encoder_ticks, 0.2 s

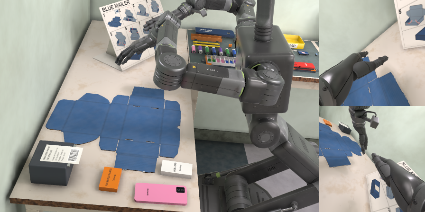R joints 84 97 -60 133 99 -43 3, 410 -282 987, 28 20 -94, 77 54 34, 27, tips 55 104 75, 27 141 101, 5 151 106, -17 145 98, -40 123 85. L joints 104 7 -81 97 60 -98 85, 499 -68 953, 0 0 -100, -100 0 0, 63, tips 80 -58 101, 25 -134 107, 4 -138 116, -15 -126 113, -32 -109 99. Torso joints 191. Base. Camera 407 1360 1694, 0 -84 -55, -99 -5 9
2999,3154,1365,3556,3178,1562,2079,27,55,104,75,27,141,101,5,151,106,-17,145,98,-40,123,85,3235,2133,1127,3155,2725,936,3018,63,80,-58,101,25,-134,107,4,-138,116,-15,-126,113,-32,-109,99,191,0,0,2048

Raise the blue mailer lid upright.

2999,3154,1365,3556,3178,1562,2080,27,55,103,75,26,143,98,4,154,101,-17,145,98,-39,123,86,3235,2133,1127,3155,2725,936,3018,28,57,-102,75,26,-144,97,4,-150,105,-17,-140,102,-39,-121,88,191,0,0,2048
